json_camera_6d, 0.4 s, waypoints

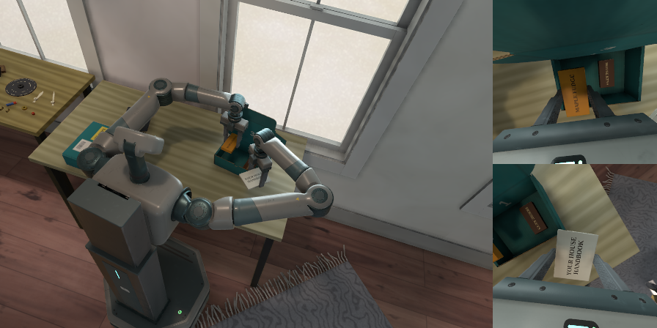R 46 58 1578, -10 63 77, 46 72 -52, 94. L -74 -111 1714, -11 63 77, 89 41 -20, 59. Base. Camera 2178, 11 -62 -77
{"right": {"position": [0.046, 0.058, 1.578], "rotation": [0.881, -0.302, 0.365, 0.462, 0.718, -0.521], "gripper": 0.094}, "left": {"position": [-0.074, -0.111, 1.714], "rotation": [0.442, -0.664, 0.603, 0.890, 0.410, -0.201], "gripper": 0.059}, "base": [0.000, 0.000, 0.000]}

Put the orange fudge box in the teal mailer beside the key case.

{"right": {"position": [0.045, 0.058, 1.578], "rotation": [0.881, -0.302, 0.365, 0.462, 0.719, -0.520], "gripper": 0.090}, "left": {"position": [-0.046, -0.093, 1.724], "rotation": [0.448, -0.668, 0.594, 0.888, 0.409, -0.211], "gripper": 0.054}, "base": [0.000, 0.000, 0.000]}
